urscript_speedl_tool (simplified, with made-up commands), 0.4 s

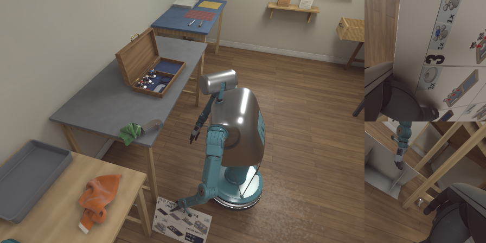R 115 1447 1258, -16 97 -20, -59 -26 -76, 40, tips 15 9 125, 15 84 125, 7 44 74. L -53 1614 733, -71 67 -21, -22 -50 -84, 6, tips 15 -33 125, 21 -54 126, 4 -55 126. Base. Camera 1824, 1 69 72, 100 -1 0

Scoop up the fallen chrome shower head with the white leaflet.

right: speedl(in_tool([0.000, 0.000, 0.000, 0.00, 0.00, 0.00]), a=5)
right: rq_move(150)
right: set_thumb([0.000, 0.000, 0.000])
right: set_index([0.000, 0.000, 0.000])
right: set_middle([0.000, 0.000, 0.000])
left: speedl(in_tool([0.000, 0.000, 0.000, 0.00, 0.00, 0.00]), a=5)
left: rq_move(255)
left: set_thumb([0.000, -0.022, -0.006])
left: set_index([0.000, 0.016, -0.007])
left: set_middle([0.000, 0.008, -0.004])
set_base([0.000, 0.000, 0.000])
